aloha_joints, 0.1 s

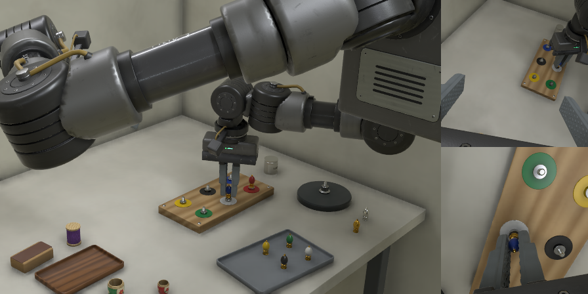R joints 21 -8 -22 73 3 -96 79, 522 -74 46, 0 0 -100, 85 53 0, 11. L joints 57 49 -60 94 -50 8 -133, 590 198 278, 28 -74 -61, -96 -26 -11, 110. Torso joints 881. Base. Camera -351 988 771, 59 -69 -42, -75 -66 3
[0.989, 0.848, -1.055, 1.638, -0.879, 0.140, -2.315, 1.00, 0.375, -0.148, -0.381, 1.283, 0.052, -1.680, 1.373, 0.10, 0.881, 0.000, 0.000, 0.000]

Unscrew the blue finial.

[0.988, 0.849, -1.055, 1.641, -0.877, 0.139, -2.315, 1.00, 0.376, -0.153, -0.319, 1.287, -0.176, -1.687, 1.028, 0.00, 0.882, 0.000, 0.000, 0.000]
